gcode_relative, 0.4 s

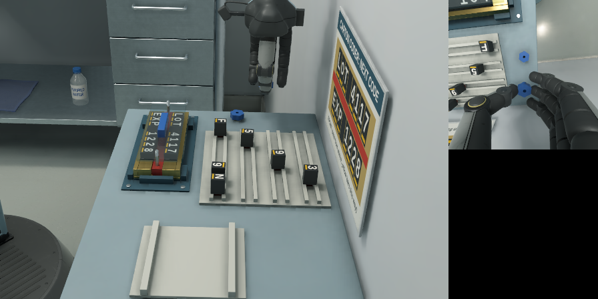R 694 433 99, 1 0 -100, -51 86 0, 22, tips 0 -21 174, 30 20 177, 0 24 178, -30 19 177. Base. Camera 1296 -446 572, -54 66 -52, 77 64 2

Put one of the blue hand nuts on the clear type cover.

G91 G1 X-19.6 Y-22.6 Z4.8 A0.1 B-0.1 C32.9 S6.9
M100 (index) 0.0 -1.1 0.1
